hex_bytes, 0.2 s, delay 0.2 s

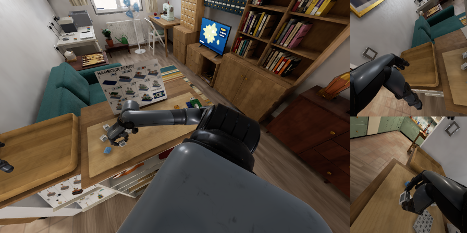R -294 578 295, -2 100 -2, -93 -3 -36, 15, tips 16 24 123, 25 65 125, 6 45 64, -13 42 57. L -519 344 124, 0 100 0, 85 0 -53, 96, tips 17 13 122, 29 -106 123, 6 -107 125, -18 -107 121. Base. Head -58 51. Camera 656, 0 78 63, 100 0 0

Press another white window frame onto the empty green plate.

65865B7C07EF7E29D7FF0800800800800800800800800800800800800800800800800800800000800800800800800800800800800800800800800800800800800
